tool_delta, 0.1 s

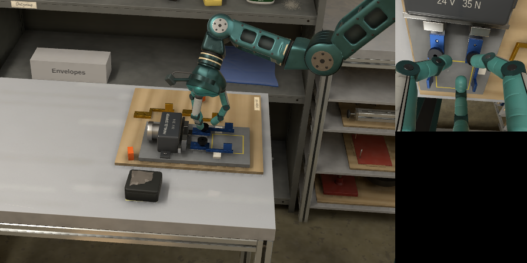R 51 938 1438, 0 100 0, 46 0 89, 31, tips 0 -24 152, 21 12 152, -20 12 152. Base. Camera 1925, 2 56 83, 100 -3 0

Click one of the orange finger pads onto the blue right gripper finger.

R492482500500500453499t500500500i500500500m500500500 B500500500
